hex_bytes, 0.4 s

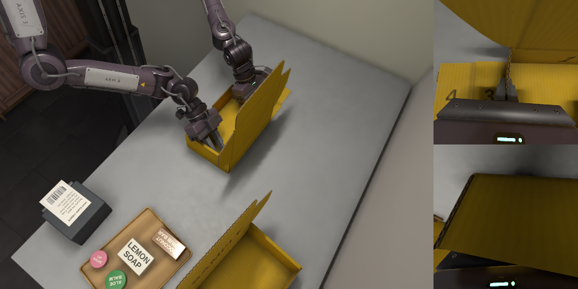R 15 802 435, 48 68 -55, 58 23 78, 26. L 148 815 603, 38 86 -33, -65 -1 -76, 3. Base. Camera 834, 1 87 50, 100 -1 0

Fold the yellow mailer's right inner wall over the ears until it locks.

6E08327847C78087E6BF988785B7C57DF822812FFF800800800
